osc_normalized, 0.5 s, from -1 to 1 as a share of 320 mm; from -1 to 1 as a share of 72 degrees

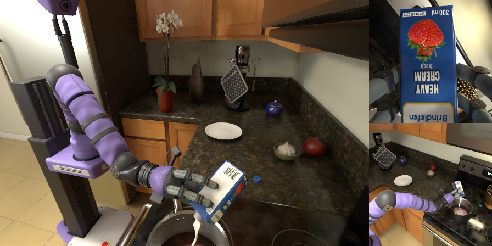R 740 -355 179, 98 -21 0, -12 -53 84, 49, tips 18 -33 146, 18 32 147, -18 33 146, -18 -32 146. Camera 776 -655 499, -26 87 -43, 96 27 -3

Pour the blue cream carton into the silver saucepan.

[-0.019, -0.040, -0.005, 0.164, -0.058, 0.006, 0.45, 0.000, 0.000, 0.000, 0.000, 0.000, 0.000, 0.000, 0.000, 0.000, 0.000, 0.000, 0.000]
